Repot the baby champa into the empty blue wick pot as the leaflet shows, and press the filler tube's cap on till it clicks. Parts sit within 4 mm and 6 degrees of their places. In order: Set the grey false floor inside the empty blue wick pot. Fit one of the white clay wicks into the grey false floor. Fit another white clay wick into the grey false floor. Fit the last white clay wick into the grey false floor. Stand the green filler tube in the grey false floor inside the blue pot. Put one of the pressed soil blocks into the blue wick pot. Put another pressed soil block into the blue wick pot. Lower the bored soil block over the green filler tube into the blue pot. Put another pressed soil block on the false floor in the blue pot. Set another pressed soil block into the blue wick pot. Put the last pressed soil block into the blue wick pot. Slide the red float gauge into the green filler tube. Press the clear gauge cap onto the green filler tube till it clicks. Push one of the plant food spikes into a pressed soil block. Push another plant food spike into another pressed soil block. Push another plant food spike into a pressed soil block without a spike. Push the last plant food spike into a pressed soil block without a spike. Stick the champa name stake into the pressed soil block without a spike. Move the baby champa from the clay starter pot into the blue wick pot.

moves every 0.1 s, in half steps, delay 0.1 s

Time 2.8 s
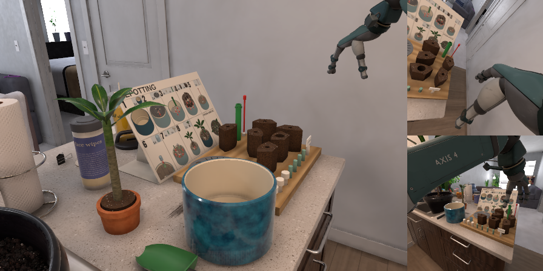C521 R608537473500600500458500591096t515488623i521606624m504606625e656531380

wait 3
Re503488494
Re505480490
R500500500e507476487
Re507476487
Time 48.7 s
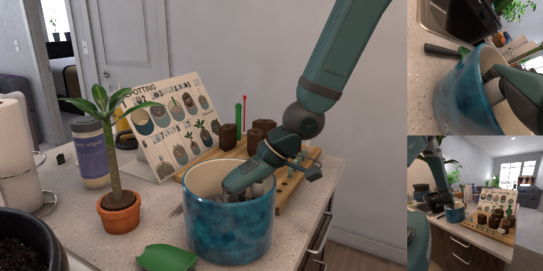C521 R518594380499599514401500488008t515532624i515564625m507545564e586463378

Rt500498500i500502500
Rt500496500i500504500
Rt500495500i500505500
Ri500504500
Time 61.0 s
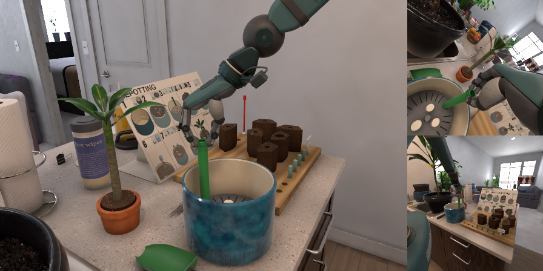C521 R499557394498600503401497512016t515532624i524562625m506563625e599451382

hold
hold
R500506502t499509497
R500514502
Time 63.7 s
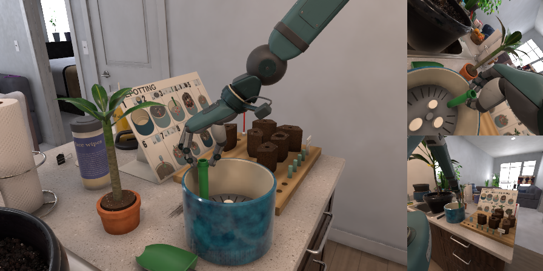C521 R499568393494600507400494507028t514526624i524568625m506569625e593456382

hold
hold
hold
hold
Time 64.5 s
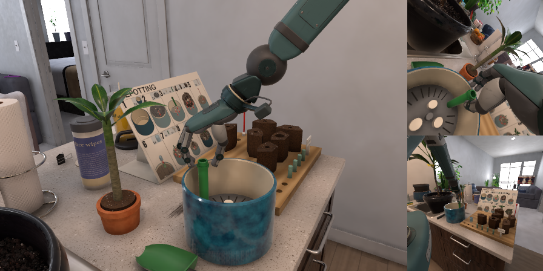C521 R499568393494600507400494507035t515522624i524572625m506572625e593456382

R508470545505502490500t500481500i500518500m500519500
R513486579506502481500m500513500
R517500597506502477500
R521506603506502475500
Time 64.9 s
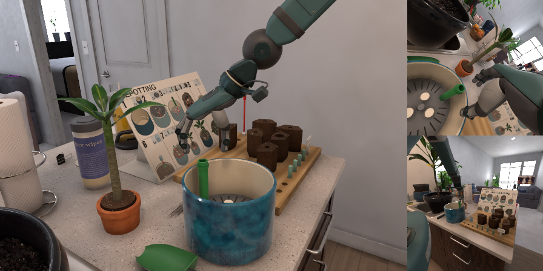C521 R501563402502600510400501508071t515504624i524590626m506590625e596454385

R527508602504500476500
R529510604504500476500
R533512603502500476500
R539512601500500476500
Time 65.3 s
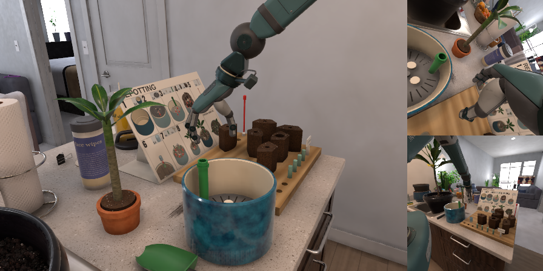C521 R507565424520597513402519509074t515502624i524591625m506591625e593458394

R543510599498500476500
R545510596496500478500
R549512594496498478500
R555512593494498478500
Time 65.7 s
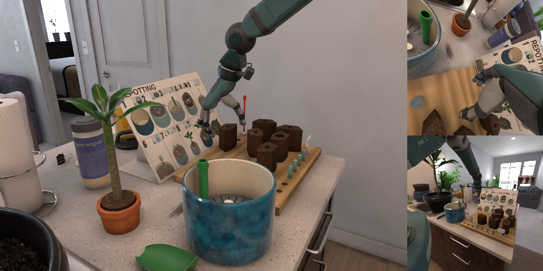C521 R517567445537592511407537509074t515502624i524591625m506591625e592464404

R558512591492498479500
R558514587490498481500
R560516583490498481500
R559516577488498483500
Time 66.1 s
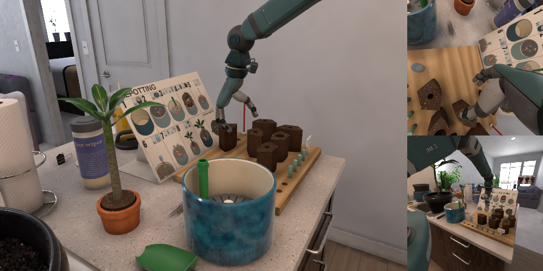C521 R530570464552585506414551504074t515502624i524591625m506591625e592472416

R549516558491500487500
R533514537493500493500
R516508517
R504502504
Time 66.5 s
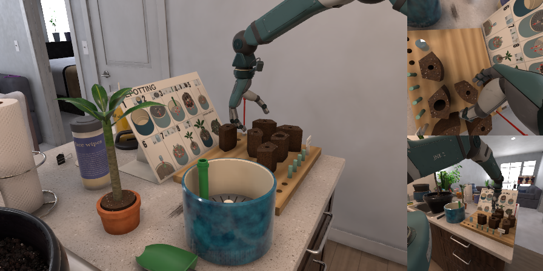C521 R541573477560580501420560500074t515502624i524591625m506591625e593480425

R500500500500500500500
hold
R500502500
R500516500
R500536500
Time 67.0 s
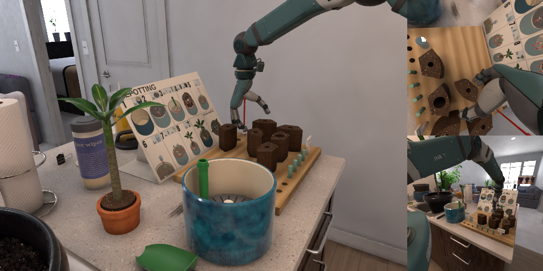C521 R541574478560580500420560500074t515502624i524591625m506591625e593481425

R500556500
R500566500
R500560500
R500542500
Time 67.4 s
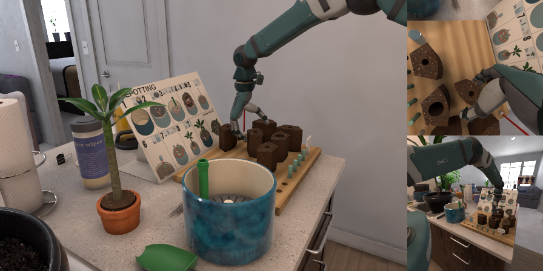C521 R541585478560580500420560500074t515502624i524591625m506591625e591486427

R500520500
hold
hold
Rt500507500i500495500m500495500
hold
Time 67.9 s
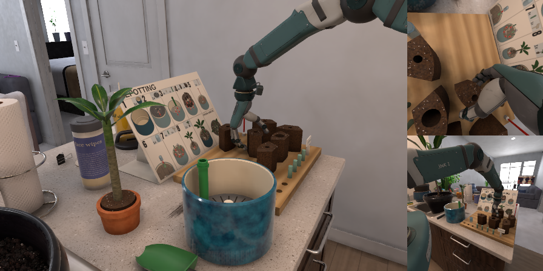C521 R541590478560580500420560500074t515502624i524591625m506591625e590489428

Rt500506500i500495500m500495500
Rt500501500i500495500m500495500
Ri499500500m500495500
Rt500505500i499499500m500499499
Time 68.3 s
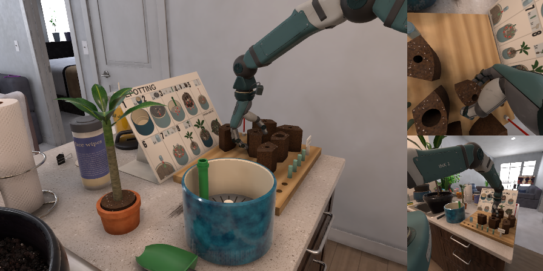C521 R541590478560580501420560500064t515507624i524585625m506586626e590489428

Rt501511500i499497500m500498499
Rt501516499i500494500m500496499
Rm500495500
R500498500t500511499i500490499m500492499
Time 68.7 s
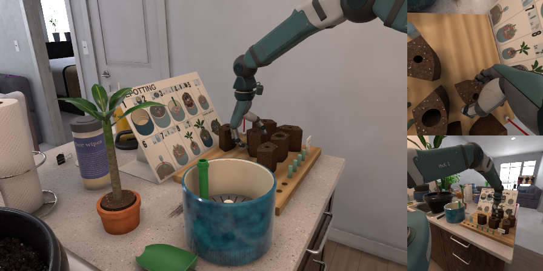C521 R541590478560580501420560500056t515514624i523584625m506584625e590489428

R500496500t500509499i499489499m500492499
R502492500m500492499
R502490500t500511499i499491499m500493499
R500488500
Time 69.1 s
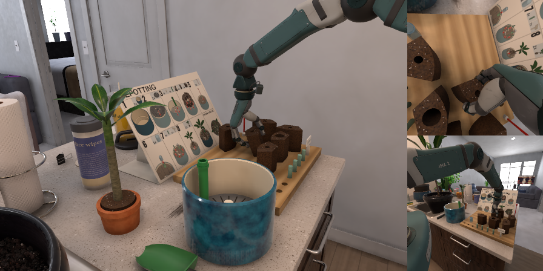C521 R541589478560580501420560500046t515517624i523578625m506579625e590489428

R500486500t501512498m500494499
R500484500
R500484500
hold
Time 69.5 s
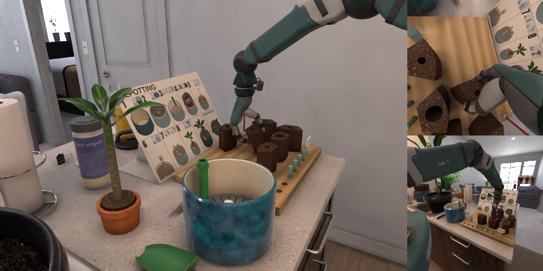C521 R541587478560580500420560500045t515518624i523578625m506578625e591487427

hold
hold
R498480496500498500500
R493458489500494500500
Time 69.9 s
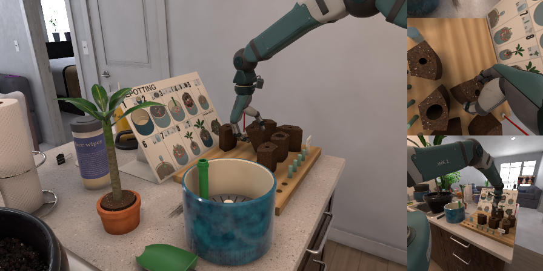C521 R541585478560580501420560500045t515518624i523578625m506578625e591487427

R481440468500484500500
R467434447500472500500
R455440428500464498500
R452452416500458498500
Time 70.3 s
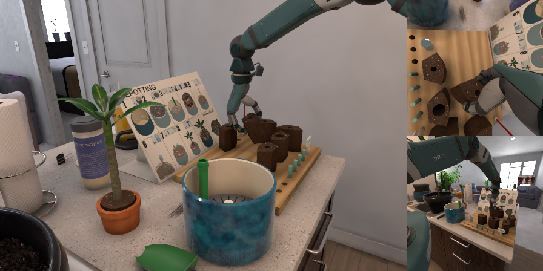C521 R537574471559580508421560490045t515518624i523578625m506578625e591479422

R454462410500456500500
R457470403500454500500
R461474401500452498500
R463476401500452498500
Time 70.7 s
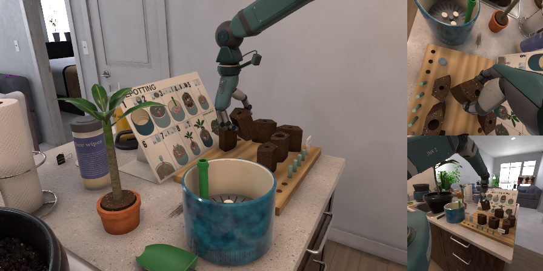C521 R526565452553580527428560464045t515518624i523578625m506578625e588472410

R467476399500452500500
R473476396500452500500
R479474396500452500500
R483474397500452500500
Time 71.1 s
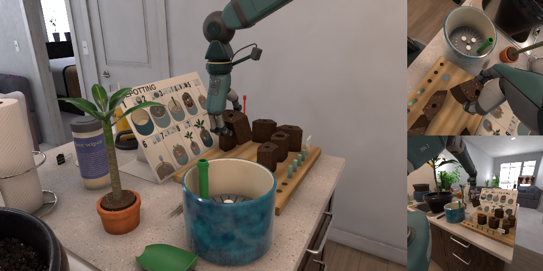C521 R518560431540580545447560440045t515518624i523578625m506578625e586467398

R487476397500452500500
R491480396500452498500
R495486396500452498500
R497494404500454500500
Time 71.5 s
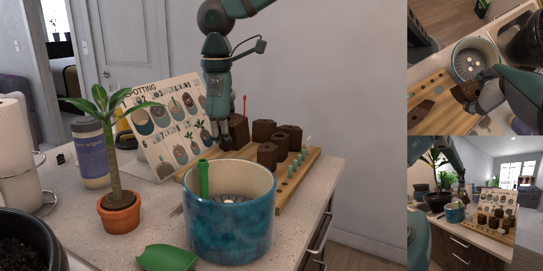C521 R514555408521580557473560425045t515518624i523578625m506578625e588461386

R500506428500466500500
R502518458500480500500
R502516482500490500500
hold
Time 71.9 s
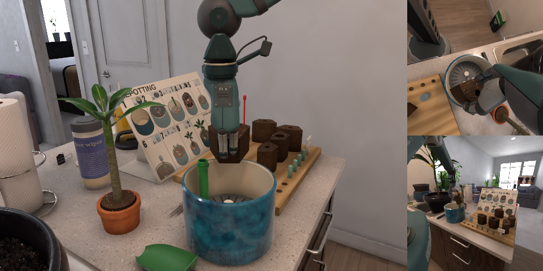C521 R513556392505580560493560420045t515518624i523578625m506578625e589460378

hold
hold
R499516506
R499536512
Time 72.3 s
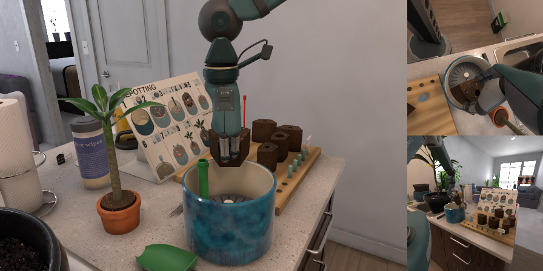C521 R513557391504580560495560420045t515518624i523578625m506578625e588460378

R501554512
R501564510
R501564508500502500500
R501558508
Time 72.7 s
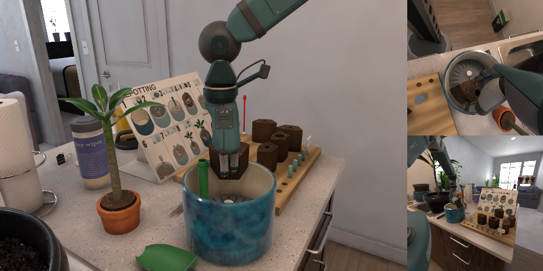C521 R513568394504580560494560420045t515518624i523578625m506578625e585464379

R501548506
R502538502
R502532500
R500524500
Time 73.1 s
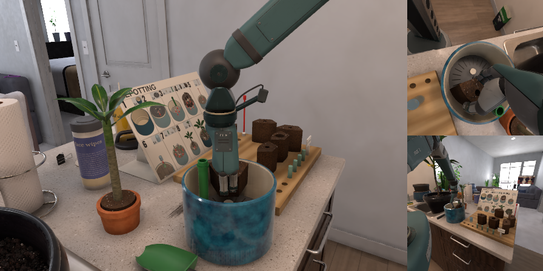C521 R513579395505580560494560420045t515518624i523578625m506578625e581469380

R500512500
hold
hold
hold
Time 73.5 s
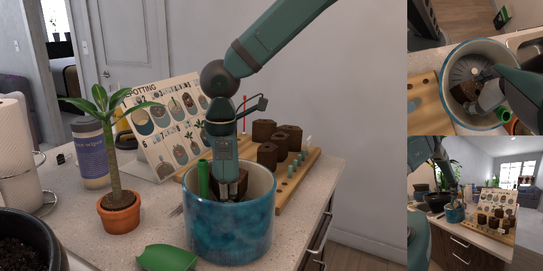C521 R513582395505580560494560420045t515518624i523578625m506578625e579471380

R500500500
Rt500506500i500496500m500497500
Rt500499500i500499500m500499500
Rt500498500i500502500m500502500
Rt500497500i500504500m500504500
hold
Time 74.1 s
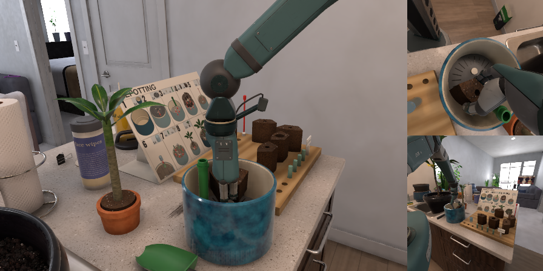C521 R513582395505580560494560420049t515516624i523579625m506579625e579471380

Rt500498500i500501500m500501500
Rt500498500
hold
R500494500
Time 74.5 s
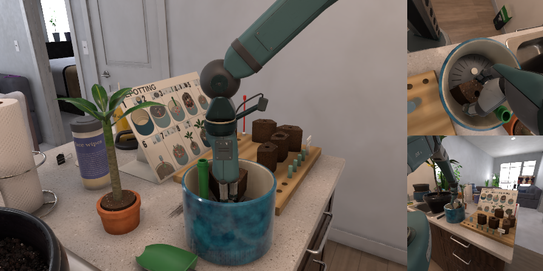C521 R513582395505580560494560420053t515514624i523581625m506581625e579471380

R500482500
R502472498
R502468498
R500460500
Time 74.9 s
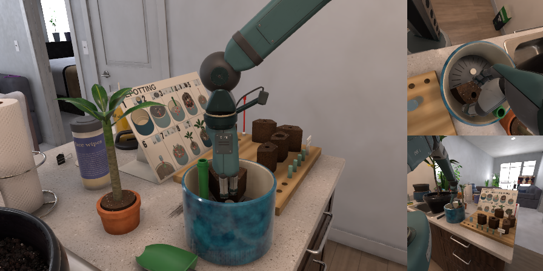C521 R513578395505580560494560420053t515513624i523581625m506581625e581469380

R500450500
R502448502
R502454502
R500468502t500499500
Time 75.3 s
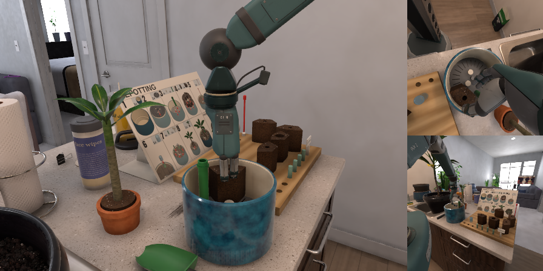C521 R513568395505580560494560420053t515513624i523581625m506581625e584464380

R498486502
hold
R500500500
hold
R501492506500506500500t500490500i500510500m500510500
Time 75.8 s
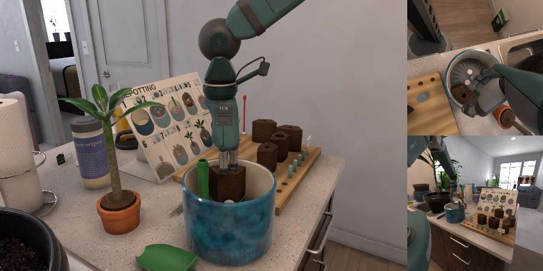C521 R513565395505580560494560420054t515512624i523581625m506581625e586463380

R501478516500514500500
R505474536500530500500m500508500
R509480559500552500500
R511490575500566500500
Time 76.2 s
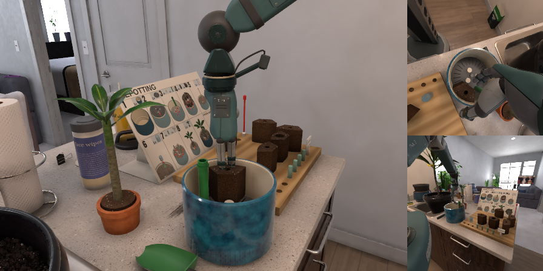C521 R513561399512580559484560422072t514503624i523590625m507590625e587462382

R513498581500572500500
R518502583500572500500
R520504583500572500500
R523508580500572500500
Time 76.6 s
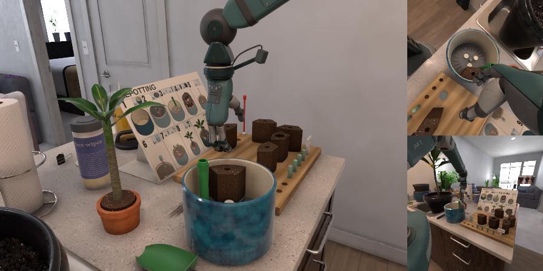C521 R518560416540580545447560441074t515502624i523591625m507591625e587463391

R527510580500572500500
R531510580500572500500
R533510579500572500500
R537510579500574500500
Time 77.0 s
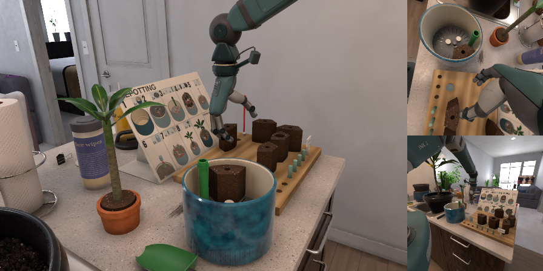C521 R524562432558580517424561478074t515502624i523591625m507591625e589466401

R539510577500572500500
R543510574500572502500
R547508572502572502500
R548508570500572500500
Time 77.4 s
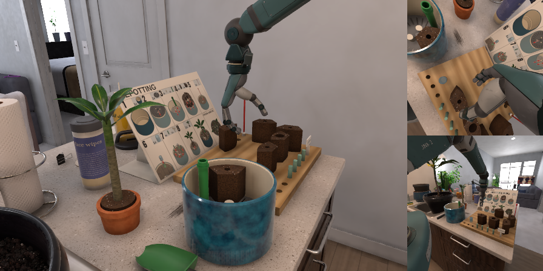C521 R533565448558580483424561522074t515502624i523591625m507591625e593467410

R550510568500572500500
R554510567500572500500
R558508565500572500500
R562510563500572500500
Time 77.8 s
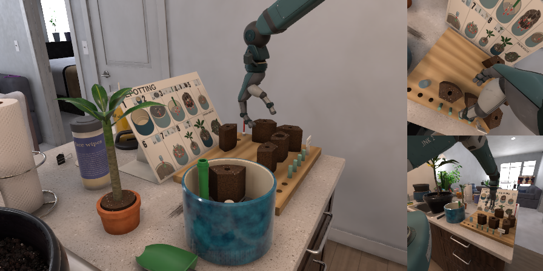C521 R544567462540580455447561559074t515502624i523591625m507591625e599466418

R562510561500572500500
R563510557500572500500
R567512554502572500500
R569512552502570500500
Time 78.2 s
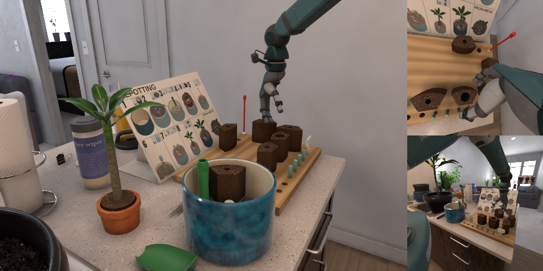C521 R557569475511579440487561578074t515502624i523591625m507591625e607465424

R569512548500568500500
R560514539500560500500
R545516526500544500500
R525512514500526500500
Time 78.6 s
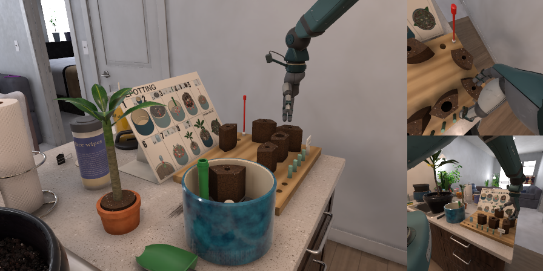C521 R570572485480580443527560575074t515502624i523591625m507591625e615464428

R510506505
R502502502
hold
hold
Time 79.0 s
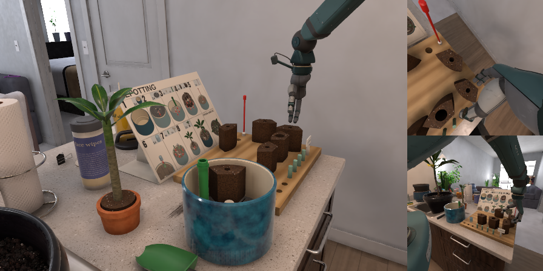C521 R573573487473580446536560571074t515502624i523591625m507591625e617464430

R500516500
R500536500
R498556500
R498568500500502500500
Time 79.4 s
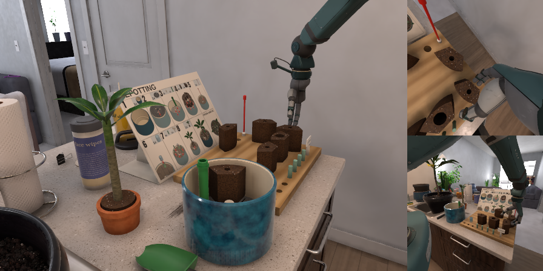C521 R573579487474580446536560571074t515502624i523591625m507591625e616466431

R500560500
R502542500
R502520500
hold
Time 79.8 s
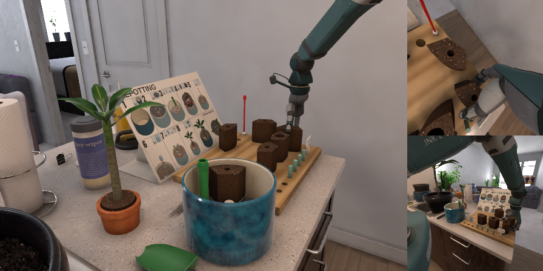C521 R573590487473580446536560571074t515502624i523591625m507591625e614472435

R500500500
hold
Rt501506500i500495500m500495500
hold
Rt500506500i500495500m500495500
Rt500500501i500495500m500495500
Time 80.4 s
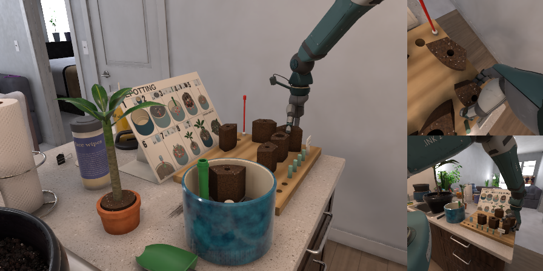C521 R573590487473580446536560571067t515506624i523587625m507588625e613473435

Rt500499500i500499500m500495500
Rt500502500m499500500
Rt500509500i500498500m500500499
Rt501514499i500495500m500498499
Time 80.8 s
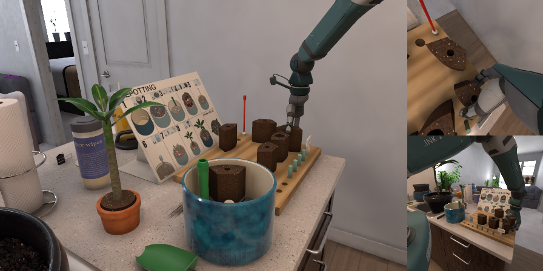C521 R573590487473580446536560571064t515506624i523585625m506584625e613473435

R500500500t501515499i500494500m500495499
R500498500t501511500i500493500m500494500
R500494500t500509499i500489499m500492499
R500492498t500509499m500492499
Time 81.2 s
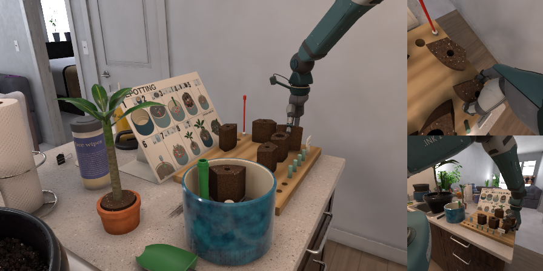C521 R573590487473580446536560571051t516516624i524582625m506582625e613472435

R500490498t500510499i499490499m500492499
R500488500t500511499
R500486500i499492499
R500486500t500512498
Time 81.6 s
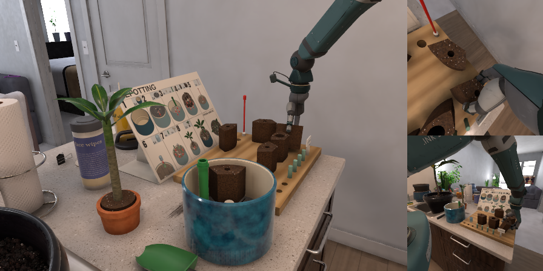C521 R573588487473580446536560571046t515517624i524577625m506578625e614471434

R500486500
R500490502
hold
hold
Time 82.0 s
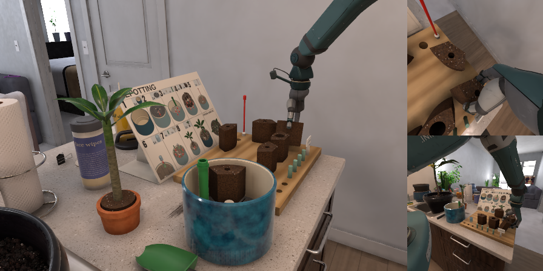C521 R573585487473580446536560571045t515518624i524577625m506578625e614470434

hold
R500480498
R500456498
R498430498
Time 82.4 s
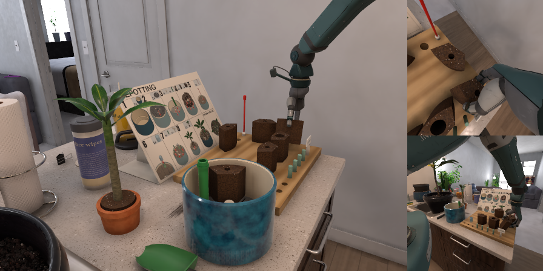C521 R573582487473580446536560571045t515518624i524577625m506578625e615469433

R493414495
R470418481500506500500
R447434465500510500500
R429456450500512500500
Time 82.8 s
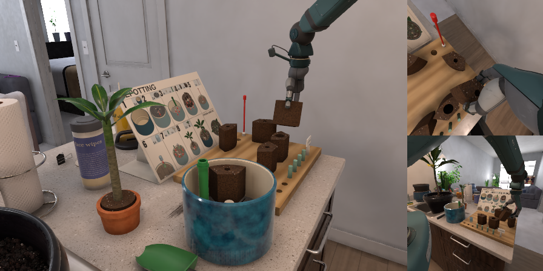C521 R569566484471580447538560570045t515518624i524577625m506578625e617461426

R422474441500516500500t502511498m500494499
R422482435498516498500
R424484433498516498500
R427484428500516500500
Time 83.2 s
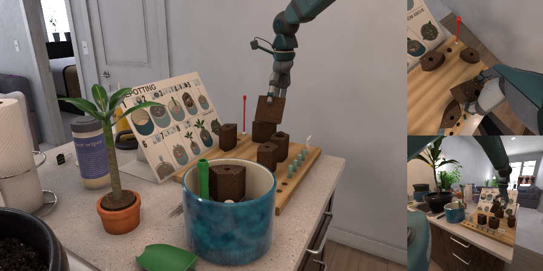C521 R551560471466580450546560565045t516517624i524577625m506578625e611458418

R431484424500514500500
R433484422500514500500
R437484421500514500500
R440484419500514500500
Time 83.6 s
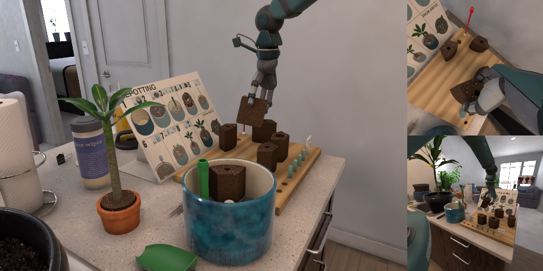C521 R536556455460580455554560559045t516517624i524577625m506577625e605456410

R444482415500514500500
R446482413500514500500
R450482410500514498500
R454484410500514498500
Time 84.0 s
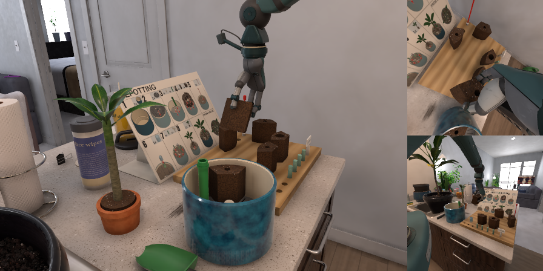C521 R523553436456580459560560553045t516517624i524577625m506577625e601455401

R458484407500514500500
R463484405500512500500
R467484403500512500500
R469484402500514500500
